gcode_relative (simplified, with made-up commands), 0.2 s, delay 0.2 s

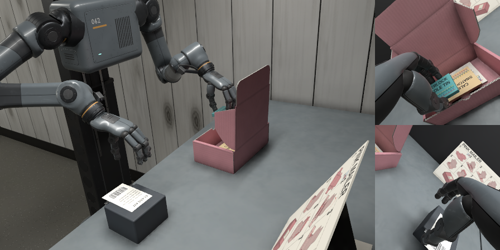R 483 -290 158, 15 5 -99, 94 30 16, 78, tips 17 -1 124, 28 94 125, 6 94 125, -17 94 121. L 497 127 139, 13 -8 -99, -99 -2 -13, 40, tips 17 -20 123, 26 -76 125, 6 -77 124, -15 -76 121. Base. Camera 1158 -808 627, -60 68 -43, 77 63 -8

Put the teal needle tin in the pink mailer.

T1 G91 G1 X0.0 Y0.0 Z0.0 A0.0 B0.0 C0.0 S78.7
T2 G91 G1 X10.7 Y-0.5 Z-5.2 A0.0 B0.0 C0.0 S25.7
